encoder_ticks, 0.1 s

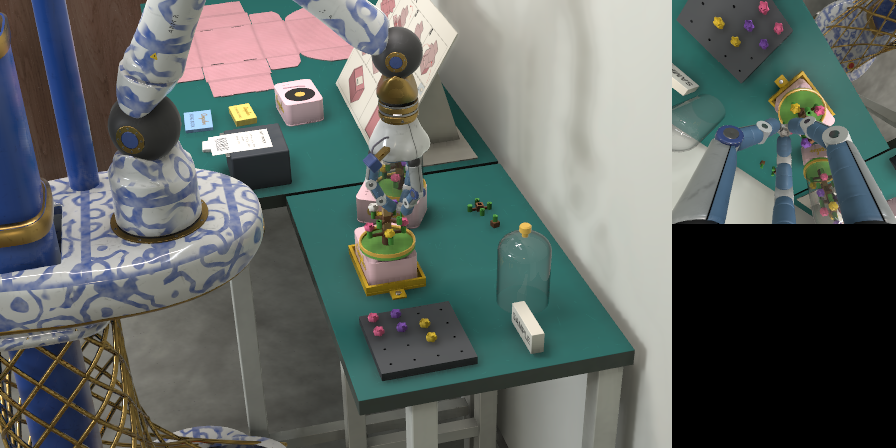R joints 28 17 10 115 -4 49 -127, 433 -135 157, 0 0 -100, -35 94 0, 12, tips 0 -14 147, 12 7 146, -12 7 147. Torso joints 524. Base. Camera 88 -1597 1053, 14 84 -53, 98 -19 -5
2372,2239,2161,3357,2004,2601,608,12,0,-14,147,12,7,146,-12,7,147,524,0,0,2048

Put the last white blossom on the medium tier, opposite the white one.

2375,2227,2182,3356,2006,2619,545,0,0,-11,145,8,4,144,-7,5,145,524,0,0,2048
